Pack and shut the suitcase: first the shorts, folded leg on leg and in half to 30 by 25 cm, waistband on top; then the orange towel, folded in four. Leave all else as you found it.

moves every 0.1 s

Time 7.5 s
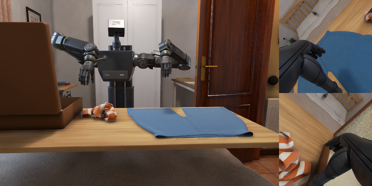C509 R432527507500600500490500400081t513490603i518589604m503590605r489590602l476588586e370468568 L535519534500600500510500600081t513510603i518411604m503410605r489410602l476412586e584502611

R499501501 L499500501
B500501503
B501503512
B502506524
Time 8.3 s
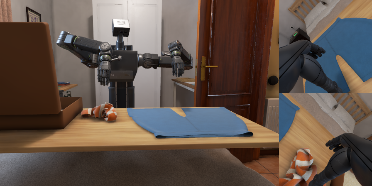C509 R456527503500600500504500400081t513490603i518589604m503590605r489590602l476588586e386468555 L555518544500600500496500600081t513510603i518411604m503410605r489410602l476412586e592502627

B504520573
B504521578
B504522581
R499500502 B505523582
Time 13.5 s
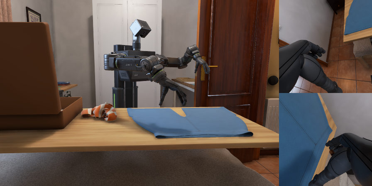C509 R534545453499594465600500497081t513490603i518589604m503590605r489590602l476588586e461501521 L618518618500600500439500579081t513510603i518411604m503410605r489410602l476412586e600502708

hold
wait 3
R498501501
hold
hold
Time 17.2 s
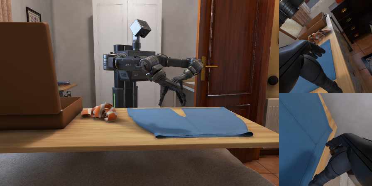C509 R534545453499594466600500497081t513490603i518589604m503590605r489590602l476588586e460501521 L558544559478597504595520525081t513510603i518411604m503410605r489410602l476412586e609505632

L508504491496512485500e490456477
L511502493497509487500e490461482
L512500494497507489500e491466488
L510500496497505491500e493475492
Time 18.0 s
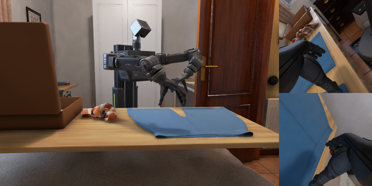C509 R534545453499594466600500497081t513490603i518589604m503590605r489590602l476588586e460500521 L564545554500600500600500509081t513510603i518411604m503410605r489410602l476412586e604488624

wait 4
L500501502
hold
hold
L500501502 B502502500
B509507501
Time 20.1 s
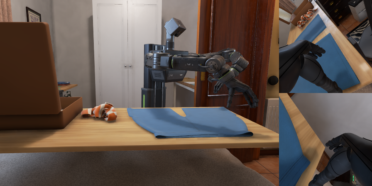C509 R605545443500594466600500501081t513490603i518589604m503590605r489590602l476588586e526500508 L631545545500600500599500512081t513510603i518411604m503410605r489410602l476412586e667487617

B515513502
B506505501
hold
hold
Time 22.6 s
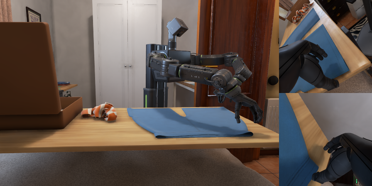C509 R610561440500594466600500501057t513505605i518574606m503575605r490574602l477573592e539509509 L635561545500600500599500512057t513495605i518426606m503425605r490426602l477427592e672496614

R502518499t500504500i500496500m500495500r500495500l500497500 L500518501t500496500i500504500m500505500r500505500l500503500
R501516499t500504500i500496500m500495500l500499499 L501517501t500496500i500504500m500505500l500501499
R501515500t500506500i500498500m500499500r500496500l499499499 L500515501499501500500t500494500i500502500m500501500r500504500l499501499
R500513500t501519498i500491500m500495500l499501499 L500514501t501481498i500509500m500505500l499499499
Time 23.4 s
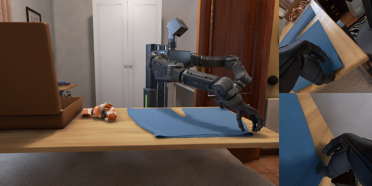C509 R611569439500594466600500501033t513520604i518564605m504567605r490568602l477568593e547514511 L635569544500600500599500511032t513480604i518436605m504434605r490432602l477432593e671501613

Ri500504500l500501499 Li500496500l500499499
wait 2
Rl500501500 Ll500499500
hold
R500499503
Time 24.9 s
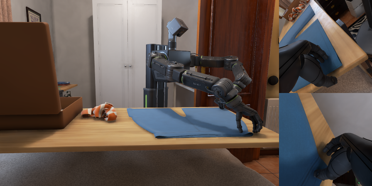C509 R611570439500594466600500501044t512511605i518568605m504568605r490568602l477570592e547514512 L635570544500600500599500511044t512489605i518432605m504433605r490432602l477430592e671502613

hold
hold
Rt501500499 L500503501
hold
Lm500499501
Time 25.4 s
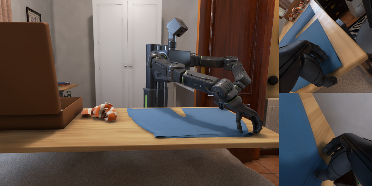C509 R611571439500594466600500501044t512510604i517567605m504568605r490568602l477570592e548515512 L635571544500600500599501511043t512489605i518433605m503433605r490432602l477430592e671503612

hold
R498501501t501504500i500499500m500499500r500495500l500495500 Lt500499499i500500501r500504500l500504500
R497501501t501515498i500493499m500496499r500494500l500494500 L498503501t501490499i500505500m500502500r500506500l500506500
R496502501t502525495i500487498m500493498 L497503501t500498500i500502500r500502500l500501500
R496502502t504535488i500480496m500489498r500496500l500497500 L496503501t500498500m500501500r500503500l500503500
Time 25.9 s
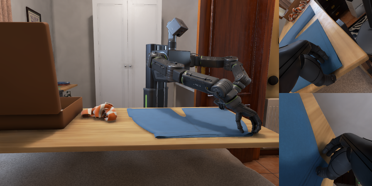C509 R611571439500594466600500501028t512522603i517561604m504564604r490563602l477564592e547515512 L635570544499600500599501511036t513484604i517435605m503435605r490436602l477435592e671503612

R496501502t503525491m500491499r500495500l500495500 L497503501t501489498i500507499m500504500r500505500l500505500
R496500501t502517493i500488497m500491499r500493500l500493500 L496503501t500498500i500502500m500501501r500502500l500502500e498496495
R496499501t500505499m500493499r500492500l500492500 L496503501t500497500i500504500m500504500r500505500l500505500
R496500502t498478509i500507503m500502502r500499500l500499500 L496503501t499499501m500504501
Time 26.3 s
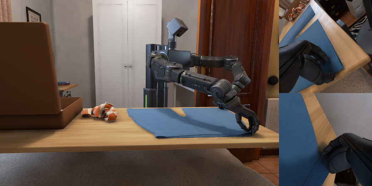C509 R610571439500594466600500501000t515544596i518550603m504553603r490557602l477558592e545515511 L634571544500600500599501511028t513479604i517439605m503439605r490439602l477438592e671502612

R496500502t498481509i500506503r500498500l500498500 L496503501i500503501m500504501r500505500l500505500
R496500502t498483506i500504502m500502502l501500500 L496503501t500496500i500503501m500504501r500504500l500504500
R496501501t499496502i500499501m500497501r500496500l500496500 L497503500t500495500i500503501m500504501r500505500l500505500
R496502501m500496500l500497500 L497503500i500504500m500505500r500504500
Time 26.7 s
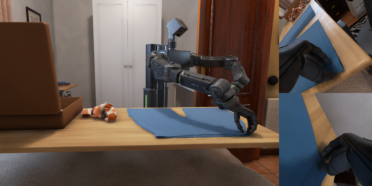C509 R608570439500594465600500501014t512527604i518554605m504554605r490553602l477555592e543515510 L632570544500600500599501511019t513476605i517445605m503445605r490446602l477444592e670502611

R495502501t500503500i500496500m500495500r500495500l500495500 L497503501t500495500i500505500m500505500r500505500l500505500
R495502501t501503499i500498499m500499499r500495500l500495500 L496503501t500495500i500505500m500505500r500504500
R495503501t502514495i500492497m500496498 L496503501t500494500i500505500m500505500r500505500l500505500
R495502501t504527487i499484494m500493497r500497500l500497500 L496504500t500493500i500506500m500505500r500505500l500505500
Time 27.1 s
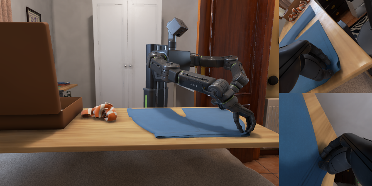C509 R607571439501594466600500501005t513533603i517551605m504550604r490548602l477549592e541515510 L631570544500600500599500511010t512472605i517449606m503450605r490451602l477449592e670502611

R496502501t505533480i499480491m500490496 Lt500493499i500506500m500505500r500505500l500506500
Rt504525484m500493497 L498504501t501492499i500506500m500505500r500505500l500506500
Rt503515491i499486494m500496499r500499500l500499500 Lt501492499i500507499m500505500r500505500l500506500
Rt504517488i498484493m501495498r500498500l500498500 L500504501i500507499m500506500r500505500l501505500
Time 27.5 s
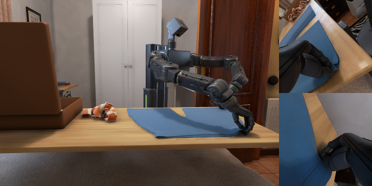C509 R606571439500594466600500501000t512547598i518546603m503545602r490546602l477548592e540515510 L630570544500600500599500511000t512468605i517455606m503455606r490457603l476457592e670502611

Rt500487507i499503502m500503503r500497500l500497500 Lt501497500i500507498m500506500r500505500
Rt501491506i502499501m500499502r500495500l500495500 Lt501491498i500505499m500502499
Ri502497501r500494500l500494500 Lt503475490i499511495m501506496
Rt500496504i501495500m500496501 Lt506461479i498518491m501510494
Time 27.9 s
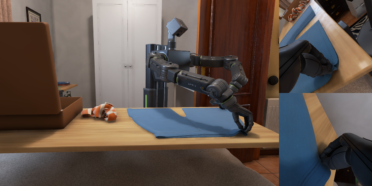C509 R606570439501594465600500501000t512542602i517548606m503544605r490541603l476543592e540515510 L630570544500600500599500511000t511466605i517461604m503457606r490462603l477460592e670502611

Rt500498503i500494500m500496501 Lt508457473i498520488m501513493
Rt501499501i500493499m500495500
Ri500492498m500495499 Lt508464476
Rt502510497i500490497m501495498 Lt508466476i498518489
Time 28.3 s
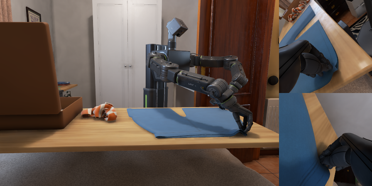C509 R606570439501594465600500501000t512540604i518546607m503541606r490539602l476540592e540515510 L630571544500600500599500511000t510458603i517463604m504458605r490462603l477460592e670502611

Rt504525488i498483493m502492495
R499503501t507537477i497476488m502489493
Rt507538474i496476487m501487492
Rt506536475i494477488
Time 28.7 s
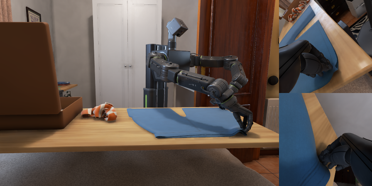C509 R606570439501594466600500501000t512547602i519543606m504539605r490539602l476540592e540515510 L630571544500600500599500511000t511458603i517463604m504458605r490462603l477460592e670502611

Rt507532477m501489493
Rt508530478i497478488
R499501501t507526483i497481490m501492495 L501502500t507470481i498515492m500510495r500499500l499499500
R499498501t504512493i498489495m501497498r500502500l500502500 L501499500t504484491i499507496m500505497r500497500l499498500
R499494501t501491502i499501500m500506501r500507500l500505500 L501497500t502505500i501491502m499496500r500492500l499493500
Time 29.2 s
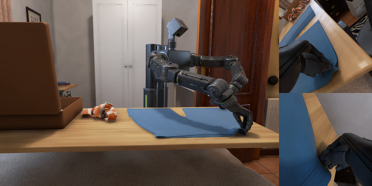C509 R606570439500594466600500501000t512548602i519543606m504537604r490539602l477541592e539515510 L630570544500600500599500511000t511458603i518462604m504458605r490461602l477459592e670502611

R499490501t500485503i499505501m499509502l500507500 L500494501t502510501i500491502l500494500
R500488501t500485503i499502500m499508501r500505500l501505500 L499492502t502511502i501492501m500496500r500493500l500493500
R500488502t500484504i499504500r500504500l500504500 L499492502i500494501l500497500
R500491502t501484504i500505500m500509502r500503500l500504500 L499494501t501508501i499495500m500495500r500495500l500495500
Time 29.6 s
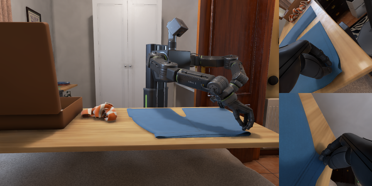C509 R606567439500594466600500501000t512546600i518543605m503540603r490546602l477547592e538513509 L630568544500600500599500511001t512467604i518453605m504453605r490453602l476452592e670500611

R499495502501500500500t501483505i500507501m500508503r500504500l500504500 L500497501t500504500m500497500
Rt501482505i500507501m500511503r500504500l500504500 Lt500505500i500495500m500495500r500495500l500494500
R499500501502500500500t500479505i501510502m499513504r500505500l500505500 L499500501t500504500i500496500
R499500501t499480504m499511503 L499500501t500505500i500495500m500495500r500495500l500495500
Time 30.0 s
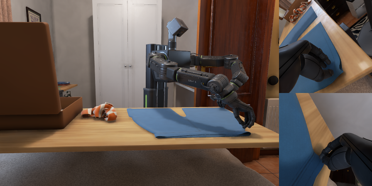C509 R606566439500594467600500501000t513541601i519548605m503544603r490551602l477552592e538512509 L630567544500600500599500511012t512473604i518448605m503448605r490448602l476446592e670500611

R499499501502500499500t499482503i500508501m500508502r500505500l500505500 L498500501t500505500i500496500m500495500r500495500l500496500
R498499502t500493500i499503500m500504500r500503500l500503500 L498500501t500505500i500496500m500495500r500495500l500495500
R497500502501500499500t500495500i499504500m500506500r500504500l500504500 L498500501t500505500i500495500m500495500r500495500l500495500
R496500502501500500500t501496501i499503499m500506500r500504500l500504500 L497500501t500504500m500496500r500496500l500495500
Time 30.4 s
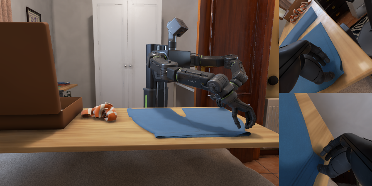C509 R605565439501595469600499501019t512523604i518556606m503554605r490556602l477557592e538512509 L630567544500600500599500511024t512479604i518443605m503442605r490442602l476440592e670500611

R497500501502500500500t501495501i499505499m500507500r500506500l500505500 L497500501500500501500t500505500i500495500m500495500r500495500l500496500
R496500501t501496501l500505500 L496500501t500504500i500496500l501496500
R496500501502500499500t500495500i500505500m500505500r500505500l500504500 L497501501t500505500i500495500m500495500r500495500l501496500
R496500502t500495500i500504500m500504500l500504500 L496501501t500504500i500496500l500496500
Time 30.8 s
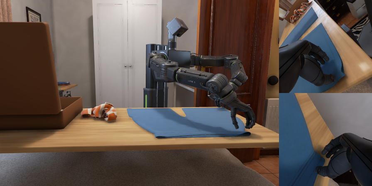C509 R604565439501596471600499501030t513518605i518561605m503561605r490562602l477563592e539512509 L629566544499600500599501511034t512484604i518437605m503437605r490436602l477435592e670500611

R496500502502500499500t500495500i500505500m500505500r500504500l500503500 L496501501t500504500i500496500m500495500r500496500l500494500
R496500502t500496500i500504500r500504500l500504500 L496500500t501505500i500496500r500496500l500496500
R496500501t500497500i500504500m500504500r500504500l500507500 L496500500i500496500m500495500r500496500l500494500
R496500501501501500500t500495500i500504500m500504500r500504500l500505500 L496500500t500505500i500496500r500496500l500497500
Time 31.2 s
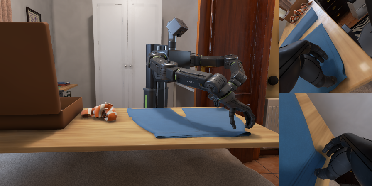C509 R603565439502596472600498501041t512513604i518566605m503567605r490567602l476569592e538513509 L627566543499600500599501511045t513489604i518432605m503432605r490431602l477428592e670500611

R495500501t500495500i500504500m500505500r500505500l501506500 L496501501t500505500i500497500m500496500r500496500l500496499e499494498
R496500502501500500500t500495500i500504500l500503500e502495499 L497501501t500505500i500496500m500496500r500496500
R496500502501500500500t500491500i500508500m500508500r500508500l500506498 L497501501t500508500i500492500m500492500r500492500l500494498
Rt500492500i500509500m500508500r500508500l500505498 Ll500496499
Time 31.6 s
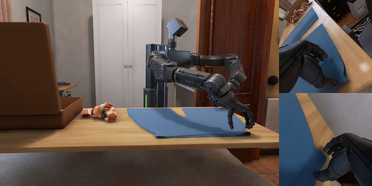C509 R602565439502596474600498501053t512506605i518572605m503573605r490573602l477575592e537512509 L626566543499600500599501511057t513495605i518426606m503426605r490426602l477424591e669499610

Rt500494500l500505498 Ll500497499
Rl500502499
hold
hold
R496501501l501499501 L497501501
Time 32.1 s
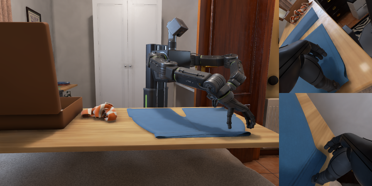C509 R602565439502597474600498500066t512500605i518579605m503579605r490579602l477579590e537512509 L626567543499600500599501511065t512500604i518422605m503421605r489421602l477421590e669499610

R493502500 L495503501
R491503499l500499500 L492504500
R491505499l500501500 L492506500
R492506499500500501500 L494506500
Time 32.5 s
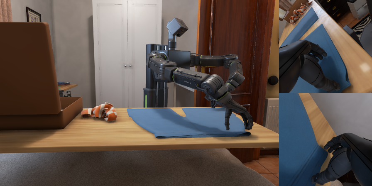C509 R599567438502597474600498500066t512500605i518579605m503579605r490579602l477579590e536512509 L623568543499600500599501511065t512500604i518422605m503421605r489421602l477421590e669499609

R494507500 L496507501
R497508501 L498508501
R499509502 L499508501
R499510502 L499508501
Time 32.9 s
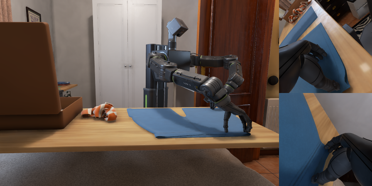C509 R598569437501597474600499500066t512500605i518579605m503579605r490579602l477580590e537514509 L623570543499600500599501511065t512500604i518422605m503421605r489421602l477421590e668501608

R499509502 L499507501
R499506502
Li500499500
L500504501
Rt502499500i501499501
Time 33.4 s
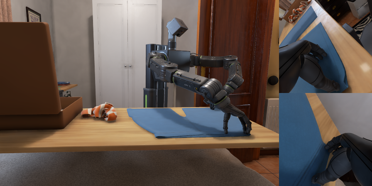C509 R598571438502597474600498500066t512500605i517579605m503579605r490579602l477580590e538515509 L623571543499600500599501511066t512500604i518422606m503422605r489421602l477421590e668502608

Lm500499501
hold
Rt501505500i501498500m501499500r500496500l500497501 Lt501495501i500501500m500501501r500504500l500503501
Rt502520500i500490501m501495500r500495500l500496502 Lt501485500i500507500m500504500r500506500l500505502
Rt503535496i500482500m500490499 Lt502471498i500514500m500508500
Rt504542489i500475498m500487498r500496500l500496501 Lt503459491i500521499m500513499r500503500
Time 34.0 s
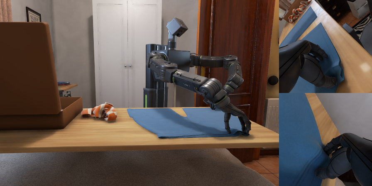C509 R598570438502597474600498500036t513522604i517570606m503571605r490574602l477575592e538515509 L622570543499600500599501511043t513484604i518430606m503427605r490427602l477425592e668502608

Rt504534488i500476496m500486498r500493500l500493500 Lt503461488i500522497m500515498r500506500l500506500
Rt502516493i501481496m500485499r500488500l500489500 Lt502479492i500519496m500515498r500511500l500511500
Rt500503499i501490497m500491499r500491500l500492499 Lt501495498i500512497m500509499r500509500
R499503501500500500500t499488505i501500500m500501501r500498500l500499500 Lt499513505i500501500m500499501r500502500l500501500
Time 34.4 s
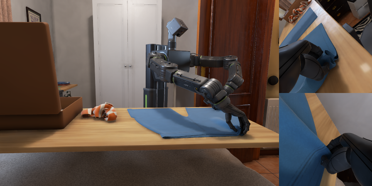C509 R598571438502597474600498500003t515542597i517556604m503557603r490563602l477564592e538515509 L622571543499600500599501511002t515458597i518443604m503443603r490436602l477436592e668502608

Rt498477507i500506501m500506501r500501500l500502500 Lt498524508i500494502m500494502r500499500l500498500
Rt498471507i500511502m500510502r500504500l500505500 Lt498529507i500489502m500491502r500496500l500495500
Rt498479504i500507502m500504501r500500499l500500499 Lt499518504i500493502m500495502r500500499l500500499
Rt499484502i501508502m500502501r500501500l500500499 Lt500511501i500492501m500495501r500500499l500500499
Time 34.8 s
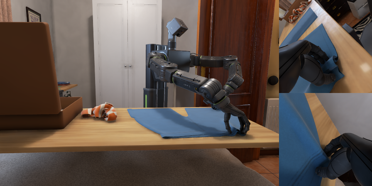C509 R598570438502597474600498500035t512516604i517562605m503565605r490565602l477567592e538515509 L622570543499600500599501511034t513483604i517437606m503436605r490434602l477433592e668502608

Rt500491501i501503501m500498500r500498500l500497500 Lt500505500i500497500m500500501r500503500l500503500
Rm500498500r500498500
Rt501501500i501500500r500495500l500496500 Lt500499500i500501500m501500500r500505500l500505500
Rt502517497i500492498m500497499r500493500l500494500 Lt501485498i500508499m500503499r500505500l500506500
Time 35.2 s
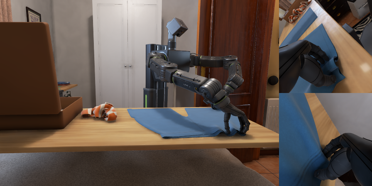C509 R598570438502597474600498500039t512512605i517563605m503563605r490562602l477563592e538515509 L622571543499600500599501511036t513485604i517437605m503436605r490438602l477437592e668502608

Rt503532491i500484496m500493498 Lt502471492i500515497m500507498
Rt505541483i500478493m500489497 Lt504461483i500522493m500511497
Rt503527488i500483495r500496500l500496500 Lt503474488i500517495m500509498r500504500l500503500
Rt501509497i500491498m500495499r500495500l500494500 Lt501494499i500509498m500505500r500506500l500505500
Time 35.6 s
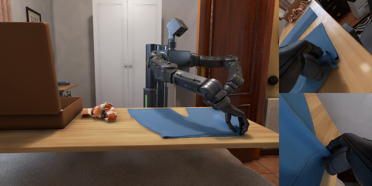C509 R598571438502597474600498500003t514538599i518552603m503554603r490556602l477558592e538515510 L622571543499600500599501511001t514459597i518447603m503445603r490443602l476441592e668502608

Rt500501501i499494500m500498501r500494500l500494500 Lt500503503i499506500m500502501r500506500l500505500
Rt500497502i500495500m500499501r500495500l500495500 Lt500505504i499505500r500505500l500505500
Rt499496502i500496500r500496500l500496500 Lt499507504i500504500r500504500l501504500
Rt499495502i500497500r500497500l500497500 Lt500506503i500503500m500501501r500503500l501504500
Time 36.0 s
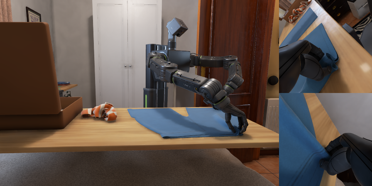C509 R598570438502597474600498500006t513534601i518551604m503553604r490550602l477551592e538515509 L622571543499600500599501511006t513465602i517448605m503446604r490449602l477447592e668502608

Rt499495502i500498500m500500501l500498500 Lt500505502i500502500r500503500
Rt500495502i500499500 Ll500502500
Rr500499500l500499500 Lt499503501r500502500
Rt500497501 Li500501500r500501500
Rt500496501i500502501m500502500r500503500l500503500 Lt500505501i500499501m500499501r500497500l500497500
Rt500494501i500505501m500503500r500507500l500507500 Lt500508501i500496501m500497501r500493500l500493500
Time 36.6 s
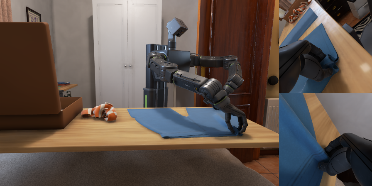C509 R598570438502597474600498500012t513528603i517551605m503554605r490549602l477550592e538515510 L622571543499600500599501511010t513470604i517448605m503446605r490451602l477449592e668502608

Rt500494501i500506501m500503500r500509500l500507500 Lt500508501i500495501r500491500l500493500
Rt500494501r500506500l500506500 Lt500507500i501495500m500497500r500494500l500494500
Rt500495501i501506501 Lt500506500i501494500m500497500
Rt500495501i501507501 Lt500506501m500497501
